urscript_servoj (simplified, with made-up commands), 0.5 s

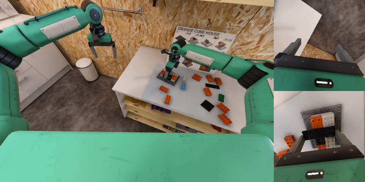R joints 81 40 -87 87 -97 87 -9, 653 -239 65, -1 0 -100, 82 -57 0, 95. L joints 96 39 -86 94 96 -98 55, 619 200 236, 0 0 -100, 0 100 0, 110. Torso joints 553. Base. Camera 125 2 573, 57 1 -82, 1 -100 0
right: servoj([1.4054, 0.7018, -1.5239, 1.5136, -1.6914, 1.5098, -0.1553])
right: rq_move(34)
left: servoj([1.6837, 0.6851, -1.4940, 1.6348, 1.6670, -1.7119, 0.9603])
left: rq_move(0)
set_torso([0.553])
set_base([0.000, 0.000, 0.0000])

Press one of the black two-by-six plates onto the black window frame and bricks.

right: servoj([1.4155, 0.7022, -1.5412, 1.5152, -1.6823, 1.5004, -0.1521])
right: rq_move(5)
left: servoj([1.6844, 0.6838, -1.4938, 1.6321, 1.6677, -1.7131, 0.9590])
set_base([0.000, 0.000, 0.0003])
